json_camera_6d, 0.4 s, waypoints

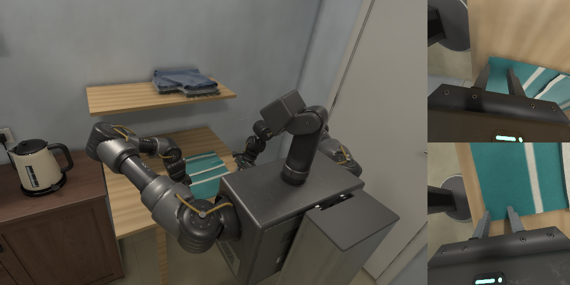R 120 188 1175, -39 86 33, -49 -50 71, 37. L -127 248 1052, 15 77 62, -44 -51 74, 37. Base. Camera 1623, 7 -84 -54
{"right": {"position": [0.120, 0.188, 1.175], "rotation": [-0.781, -0.112, -0.614, -0.490, -0.499, 0.715], "gripper": 0.037}, "left": {"position": [-0.127, 0.248, 1.052], "rotation": [-0.885, 0.383, -0.264, -0.441, -0.510, 0.739], "gripper": 0.037}, "base": [0.000, 0.000, 0.000]}

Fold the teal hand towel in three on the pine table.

{"right": {"position": [0.119, 0.196, 1.179], "rotation": [-0.781, -0.113, -0.614, -0.490, -0.499, 0.715], "gripper": 0.037}, "left": {"position": [-0.127, 0.255, 1.057], "rotation": [-0.885, 0.383, -0.264, -0.441, -0.511, 0.738], "gripper": 0.037}, "base": [0.000, 0.000, 0.000]}
